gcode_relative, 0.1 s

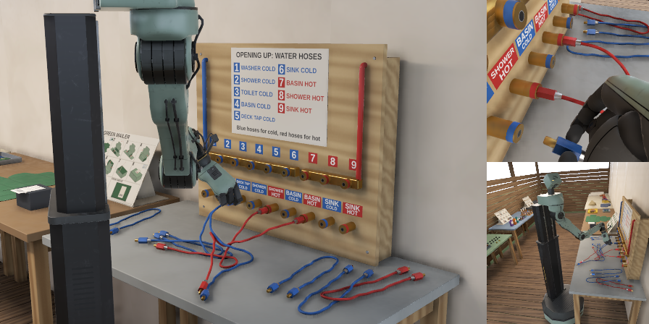R 370 594 138, 32 44 -84, 45 -85 -28, 3, tips 22 41 128, 24 72 131, 8 54 75, -14 52 67. Base. Camera -115 -1353 683, 26 95 -20, 96 -26 -1

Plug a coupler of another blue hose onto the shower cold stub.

G91 G1 X1.2 Y0.6 Z-8.7 A0.0 B0.0 C0.0 S0.0
